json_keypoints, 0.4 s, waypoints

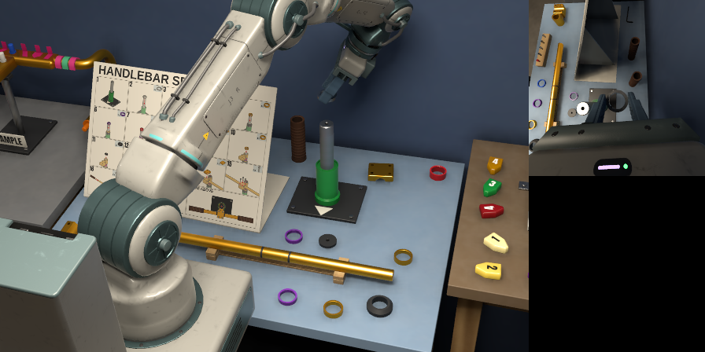R 673 -119 1014, -5 52 -85, 99 10 1, 39. Base. Camera -603 -460 1860, 73 28 -63, 31 -95 -6
{"arm": {"points": [678.6, -181.8, 1116.0, 643.3, -122.4, 1013.6, 701.9, -116.2, 1014.0]}, "base": [0.0, 0.0, 0.000]}

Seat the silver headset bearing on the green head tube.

{"arm": {"points": [619.4, -193.0, 1153.4, 593.8, -134.7, 1051.1, 613.3, -129.6, 1051.1]}}
